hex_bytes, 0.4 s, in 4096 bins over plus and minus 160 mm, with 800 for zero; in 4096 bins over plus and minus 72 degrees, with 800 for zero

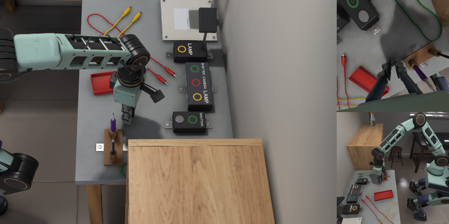R -3 1323 801, -1 100 0, -28 0 -96, 13. Camera 1356, 7 85 52, 100 -8 0

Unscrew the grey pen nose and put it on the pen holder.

80680585E800800800CF0
